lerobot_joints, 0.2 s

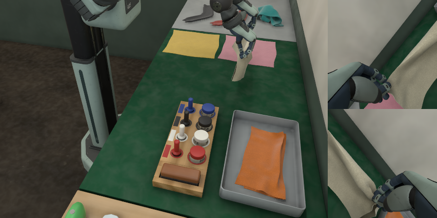R joints 125 21 52 97 51 6 -17, 585 -119 185, 0 0 -100, 100 1 0, 0, tips 16 38 104, 18 49 106, 4 35 102, -11 38 102. L joints 137 0 31 97 31 -4 5, 581 75 186, 0 0 -100, -100 -2 0, 0, tips 19 -44 100, 18 -53 106, 4 -33 102, -11 -38 102. Torso joints 737. Base. Camera 571 -1021 681, -22 72 -66, 96 29 -1
{"right_j1.pos": 125.3, "right_j2.pos": 21.0, "right_j3.pos": 52.1, "right_j4.pos": 96.5, "right_j5.pos": 51.5, "right_j6.pos": 5.7, "right_j7.pos": -16.7, "right_grip.pos": 0, "right_thumb_x.pos": 16.1, "right_thumb_y.pos": 38.2, "right_thumb_z.pos": 103.6, "right_index_x.pos": 17.9, "right_index_y.pos": 48.8, "right_index_z.pos": 106.4, "right_middle_x.pos": 4.2, "right_middle_y.pos": 34.7, "right_middle_z.pos": 101.7, "right_ring_x.pos": -10.8, "right_ring_y.pos": 37.9, "right_ring_z.pos": 102.2, "left_j1.pos": 137.1, "left_j2.pos": -0.2, "left_j3.pos": 30.5, "left_j4.pos": 96.8, "left_j5.pos": 31.1, "left_j6.pos": -4.0, "left_j7.pos": 4.6, "left_grip.pos": 0, "left_thumb_x.pos": 19.2, "left_thumb_y.pos": -44.0, "left_thumb_z.pos": 99.8, "left_index_x.pos": 18.1, "left_index_y.pos": -53.2, "left_index_z.pos": 106.1, "left_middle_x.pos": 4.3, "left_middle_y.pos": -32.7, "left_middle_z.pos": 102.3, "left_ring_x.pos": -10.7, "left_ring_y.pos": -38.0, "left_ring_z.pos": 102.3, "t1.pos": 736.9, "forward.pos": 0.0, "left.pos": 0.0, "turn_left.pos": 0.0}

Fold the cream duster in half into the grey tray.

{"right_j1.pos": 126.6, "right_j2.pos": 22.1, "right_j3.pos": 52.3, "right_j4.pos": 100.4, "right_j5.pos": 52.2, "right_j6.pos": 7.0, "right_j7.pos": -14.6, "right_grip.pos": 0, "right_thumb_x.pos": 15.0, "right_thumb_y.pos": 51.9, "right_thumb_z.pos": 97.6, "right_index_x.pos": 16.7, "right_index_y.pos": 34.3, "right_index_z.pos": 100.6, "right_middle_x.pos": 4.2, "right_middle_y.pos": 36.5, "right_middle_z.pos": 103.2, "right_ring_x.pos": -10.8, "right_ring_y.pos": 37.8, "right_ring_z.pos": 102.2, "left_j1.pos": 138.8, "left_j2.pos": 0.3, "left_j3.pos": 31.2, "left_j4.pos": 100.5, "left_j5.pos": 31.6, "left_j6.pos": -2.6, "left_j7.pos": 6.0, "left_grip.pos": 0, "left_thumb_x.pos": 14.3, "left_thumb_y.pos": -48.3, "left_thumb_z.pos": 97.8, "left_index_x.pos": 17.5, "left_index_y.pos": -40.6, "left_index_z.pos": 101.9, "left_middle_x.pos": 4.4, "left_middle_y.pos": -32.9, "left_middle_z.pos": 102.5, "left_ring_x.pos": -10.7, "left_ring_y.pos": -37.9, "left_ring_z.pos": 102.3, "t1.pos": 736.9, "forward.pos": 0.0, "left.pos": -0.2, "turn_left.pos": 0.0}
